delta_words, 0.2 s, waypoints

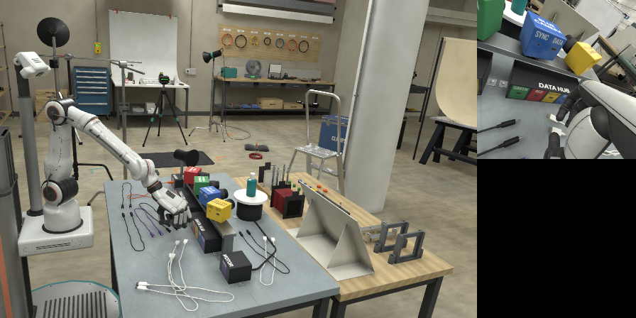R -217 777 1362, -1 100 2, 99 2 -16, 14, tips 24 42 155, 25 92 157, 9 62 105, -14 57 94, -30 56 84. Base. Camera 836, 2 31 95, 100 -8 0

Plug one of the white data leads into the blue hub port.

R right 12 down 9 near 41 tipnear 1 ccw 5 tipright 1t501500500i500499500m500500500r500500499l500500500 B500500500
